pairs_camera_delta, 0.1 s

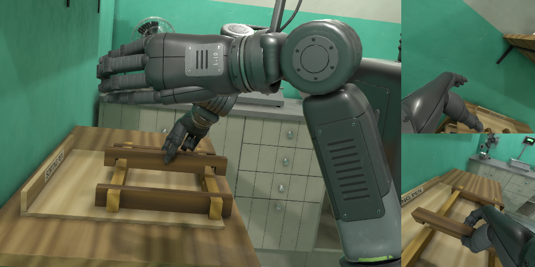R -81 54 1102, -50 85 16, -8 -23 97, 20, tips 15 29 124, 24 64 125, 7 64 125, -10 43 56, -20 38 54. L -61 -79 565, -44 9 89, 90 5 44, 96, tips 15 12 123, 21 -106 124, 4 -106 125, -13 -107 122, -28 -104 102. Base. Camera 406, 11 -97 -22

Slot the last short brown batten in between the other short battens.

R: position x=+0 y=+3 z=+2 rotation rx=+0.0 ry=+0.7 rz=+0.1 grip=-15 thumb thumb_x=+3 thumb_y=+26 thumb_z=-10 index index_x=-3 index_y=-14 index_z=-5 middle middle_x=-1 middle_y=-14 middle_z=-6 ring ring_x=+0 ring_y=+0 ring_z=+0 little little_x=+1 little_y=+0 little_z=+0 | L: position x=+0 y=+0 z=+0 rotation rx=-0.1 ry=+0.0 rz=+0.1 | base forward=+0 left=+0 turn_left=+0.0
